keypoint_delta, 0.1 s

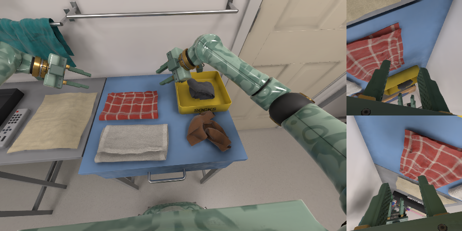R -49 354 438, -73 66 17, 30 53 -79, 40. L -360 366 432, 68 67 30, 15 -53 83, 41. Base. Head -5 55. Camera 1282, 0 82 57, 100 0 0

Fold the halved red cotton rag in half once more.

R499499499501501500502502501 L500499500501501499499502499 B500500500
